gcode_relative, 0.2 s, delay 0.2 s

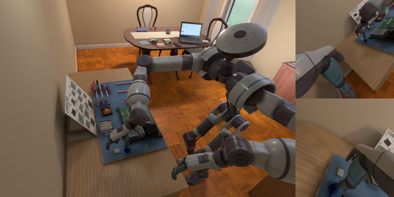R 822 63 61, 5 0 -100, 99 -11 5, 60, tips 21 5 153, 21 115 155, 9 55 93. L 557 415 237, -1 1 -100, -94 34 1, 119, tips 22 14 152, 30 -130 154, 6 -130 154. Base. Camera 918 674 949, -31 -72 -63, -94 33 9

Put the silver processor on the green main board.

T1 G91 G1 X1.4 Y-0.4 Z-0.7 A0.0 B0.4 C0.8 S35.8
T1 M100 (thumb) 2.2 6.5 -12.7
T1 M100 (index) 1.1 -7.4 -11.2
